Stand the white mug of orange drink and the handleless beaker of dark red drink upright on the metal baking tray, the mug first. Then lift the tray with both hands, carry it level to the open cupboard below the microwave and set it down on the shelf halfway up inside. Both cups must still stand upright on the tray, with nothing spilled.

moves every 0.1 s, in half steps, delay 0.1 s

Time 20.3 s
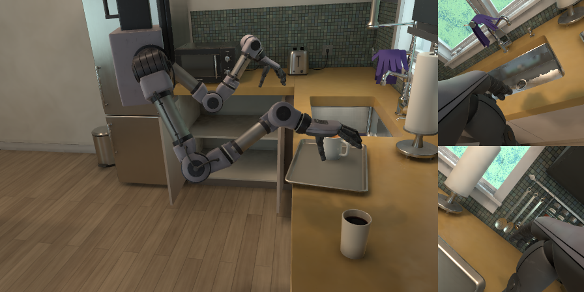C524 R589618489546588491587453484096t515490623i526603625m505603625r484603621l461598605e475627491 L558603652500600500401500483096t515512623i526395624m505394625r484394622l460398603e486613625

R489500442514532497500
R489500442514532497500
R487500444514534497500
R489500445514534497500
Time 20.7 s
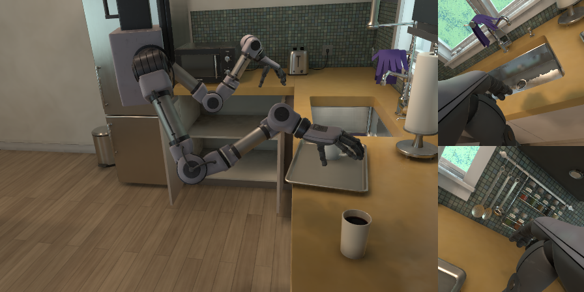C524 R586618476546588489578454458096t515490623i526603625m505603625r484603621l461598605e472625484 L558603652500600500401500483096t515512623i526395624m505394625r484394622l460398603e486613625

R489500445514534497500
R487500444514534497500
R487500441514534497500
R490500444513534498500
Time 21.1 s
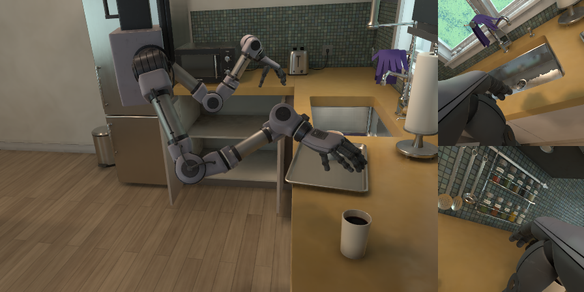C524 R583618464546588487562458434096t515490623i526603625m505603625r484603621l461598605e472622478 L558603652500600500401500483096t515512623i526395624m505394625r484394622l460398603e486613625

R490500444513534498500
R489498445514534497500
R487500444514534497500
R487500444514534497500
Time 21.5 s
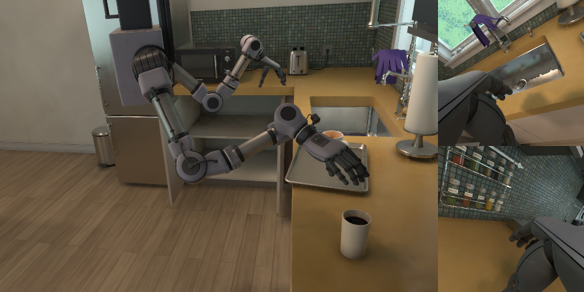C524 R581618451544589485542465416096t515490623i526603625m505603625r484603621l461598605e474619473 L558603652500600500401500483096t515512623i526395624m505394625r484394622l460398603e486613625

R489500442514534497500
R489498442514532497500
R487498444516532498500
R487500444516534498500
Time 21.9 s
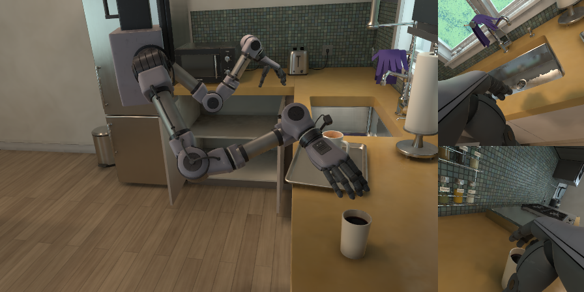C524 R578618438543589485518475405096t515490623i526603625m505603625r484603621l461598605e476614469 L558603652500600500401500483096t515512623i526395624m505394625r484394622l460398603e486613625

R489500445513534498500
R487500444513534498500
R489498448514530497500
R490498452511526497500
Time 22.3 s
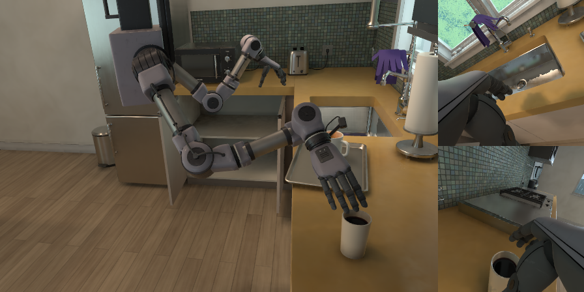C524 R575618426540590484493486401096t515490623i526603625m505603625r484603621l461598605e480609466 L558603652500600500401500483096t515512623i526395624m505394625r484394622l460398603e486613625

R492500465507520498500
R497500480504514498500
R498500490503508500500
hold
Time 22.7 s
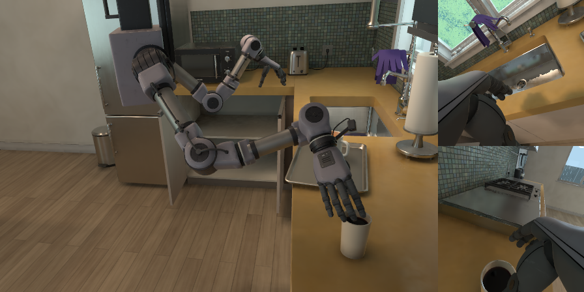C524 R574618419540590484479492403096t515490623i526603625m505603625r484603621l461598605e483605464 L558603652500600500401500483096t515512623i526395624m505394625r484394622l460398603e486613625

hold
hold
hold
hold
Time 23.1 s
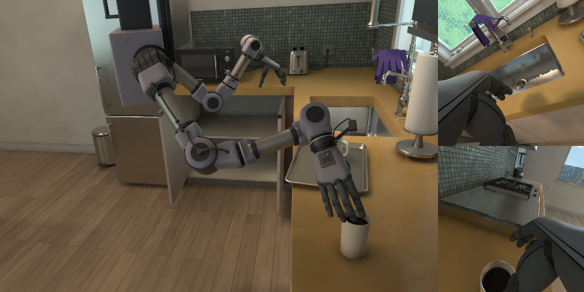C524 R574618419539591484479492403096t515490623i526603625m505603625r484603621l461598605e484605464 L558603652500600500401500483096t515512623i526395624m505394625r484394622l460398603e486613625

R499502501
hold
hold
hold
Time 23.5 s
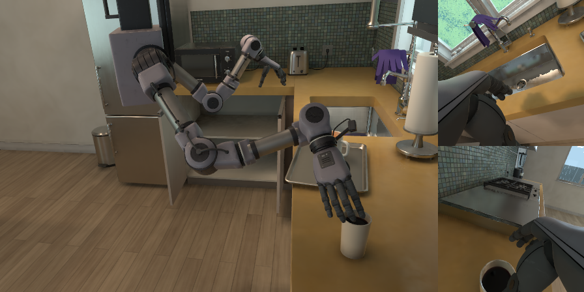C524 R574618419539591484479492403096t515490623i526603625m505603625r484603621l461598605e484605464 L558603652500600500401500483096t515512623i526395624m505394625r484394622l460398603e486613625

R504508498
R510520498
R513538498
R514550497
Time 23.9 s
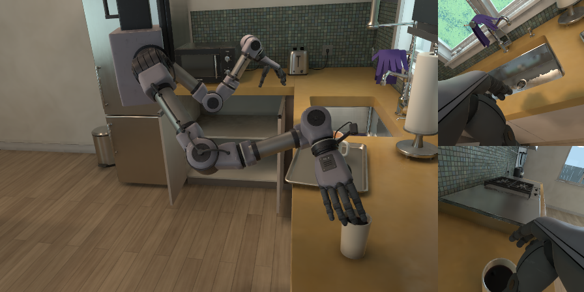C524 R575621419539591484479492403096t515490623i526603625m505603625r484603621l461598605e484606466 L558603652500600500401500483096t515512623i526395624m505394625r484394622l460398603e486613625

R508556497
R504552498
R500542500
R500526500
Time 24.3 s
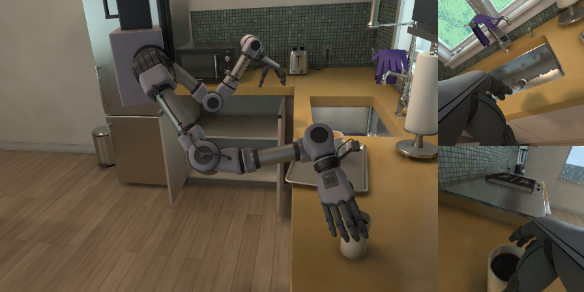C524 R577633418539591484479492403096t515490623i526603625m505603625r484603621l461598605e485609470 L558603652500600500401500483096t515512623i526395624m505394625r484394622l460398603e486613625

R500514500
hold
hold
hold
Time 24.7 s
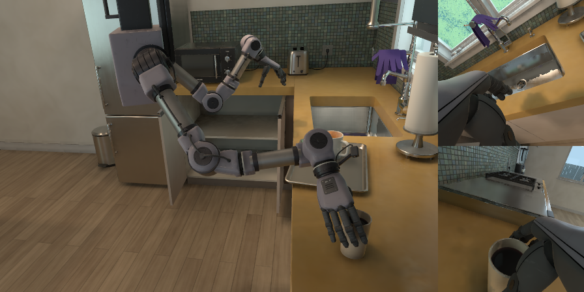C524 R577635418539591484479492403096t515490623i526603625m505603625r484603621l461598605e485610471 L558603652500600500401500483096t515512623i526395624m505394625r484394622l460398603e486613625

Rt500507501i499495501m500497500r500496500l501497502
Rt500510501i499491501m500493500r501492500l501494503
Rt500512501i499489500m500491500r501490500l502492503
Rt500511500i499490500m500490500r501490500l502492503
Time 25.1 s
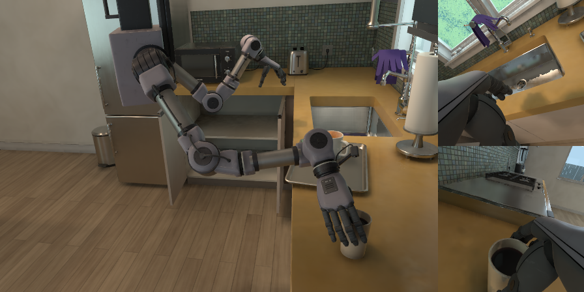C524 R577635418539591484479492403083t515499625i525596626m505598625r485597621l462594607e485610471 L558603652500600500401500483096t515512623i526395624m505394625r484394622l460398603e486613625

Rt500511500i499491500m500490500r501490500l502492502
Rt500511500i499490500m500489500r501489500l502493501
Rt499505500i499490500m500489500r501489500
Rt500501500i500501500m500501500r500497500l500498500
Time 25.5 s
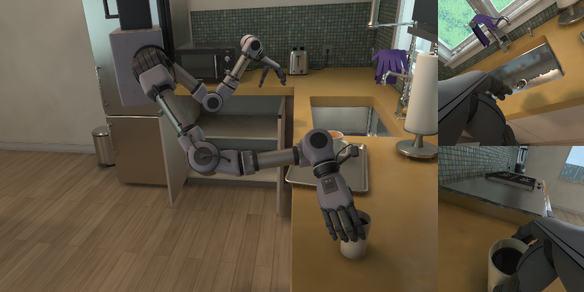C524 R577635418539591484479492403060t515509625i524584626m505585625r486583621l464583610e485610471 L558603652500600500401500483096t515512623i526395624m505394625r484394622l460398603e486613625

Rt501514499i500496500m500501500
Rt502527496i499490499m500497499r500502500
Rt502533493i499484498m500493498
Rt502529494i499482498m500492499
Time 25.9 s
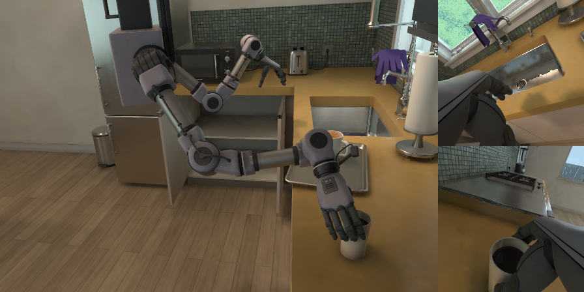C524 R577635418539591484479492403057t515513624i524585626m505585625r486582621l465582610e485610471 L558603652500600500401500483096t515512623i526395624m505394625r484394622l460398603e486613625

R500494500t503531493i498478497m500488498r500497500l501497500
R500484500m500487498r500496500l501496500
R500468500
R501450499t505532492
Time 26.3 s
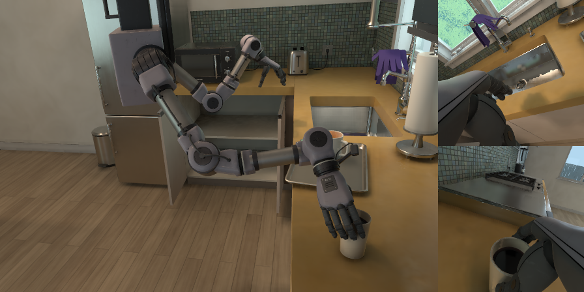C524 R576633418539591484479492403056t513514624i524584626m505585625r486579621l465579610e485610470 L558603652500600500401500483096t515512623i526395624m505394625r484394622l460398603e486613625

R501446499
R501458499
R500478500
hold
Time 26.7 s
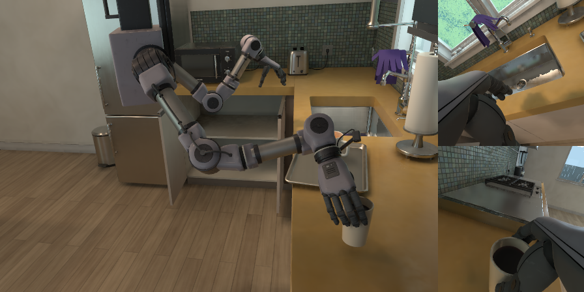C524 R577624418539591484479492403056t514514624i524584626m505585625r486578621l465579610e486607468 L558603652500600500401500483096t515512623i526395624m505394625r484394622l460398603e486613625

hold
hold
R502496507 Lt500497501i500503501m500503500r500504500l501502501
R503496520 Lt500494501i499507501m500507500r501507500l501505503
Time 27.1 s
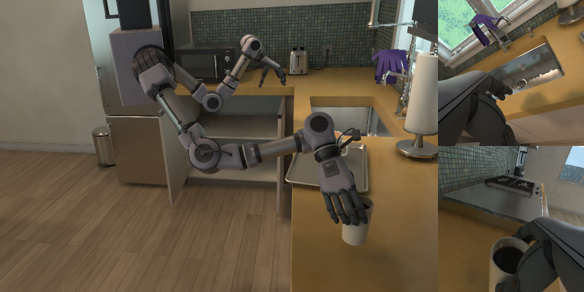C524 R577624418539591484479492403056t514514624i524584626m505585625r486578621l465579610e486607468 L558603652500600500401500483096t515512623i526395624m505394625r484394622l460398603e486613625

R505498538500498500500 Lt500491501i499509501m500510500r501509500l501507503
R508500555 Lt500490500i499510500m500511500r501510500l501506503
R510500573500496500500 Lt500489500i499509500m500511500r501510500l501506503
R512498589500496500500t506532493 Lt500489500i499510500m500510500r501510500l501506503
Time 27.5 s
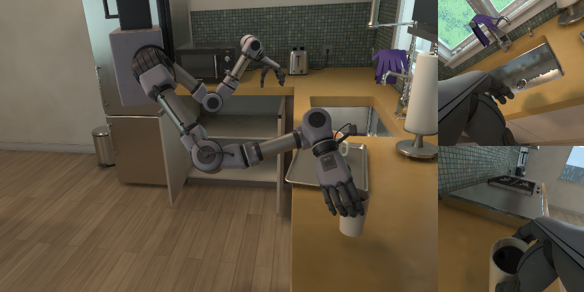C524 R578624428539591484480492402056t514514624i524584626m505585625r486578621l465579610e487610472 L558603652500600500401500483079t515501624i525407626m505406625r485406622l462405607e486613625

R514498599500496500500 Lt500489500i499510500m500510500r501510500l502508502
R515500600500496500500 Lt500489500i499510500m500510500r501511500l502509501
R515498603500496500500 Lt500489500i499510500m500511500r501511500l502508500
R515498603500496500500t502534491m500487498r500497500l501497500 Lt500490500i499510500m500511500r501511500l502507499
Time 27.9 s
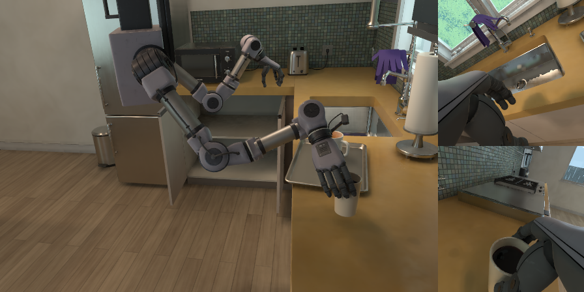C524 R581624450540590485483492402056t516513625i524584626m505584625r486578621l465579610e491616487 L558603652500600500401500483052t515487624i524420626m505419625r486419622l465417610e486613625

R515500603500496500500 Lt500491500i499511500m500511500r501511500l502508499
R515500600501496501500 Lt500492500i499506500m500505500r500505500l502509500
R514500602501496501500t504533492i498480497m500487498r500496500 Lt500497500i500505500m500504500r500504500l501504500
R514500599500496500500 Lt500497500l501505500
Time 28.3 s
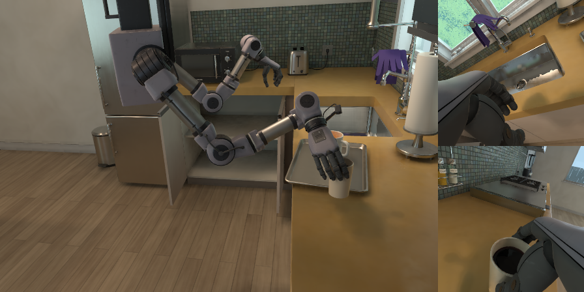C524 R584624473540591487486492401056t513514624i524584626m505585625r487576622l466576610e495620506 L558603652500600500401500483030t515476624i522431626m505430625r487430622l467428609e486613625

R514500602500494500500 Lt500496499i500504499m500502500
R515498603t504531493m500488498 Lt500499500i500500499l500501500
R515500603501496499500i498481498 Li500499500l500501500
R515500600501496499500t504530494i498482498m500489498 Lt500501500
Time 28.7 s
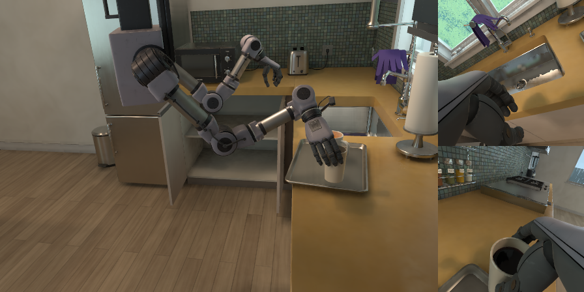C524 R587625495540591488489492401056t514513624i524584625m505584625r487575622l466576610e497619525 L558603652500600500401500483026t515474624i522434625m505433625r487432622l467431609e486613625

R514500602500496500500r500498499
R512500595500496500500
R509512575501496499500
R505526552
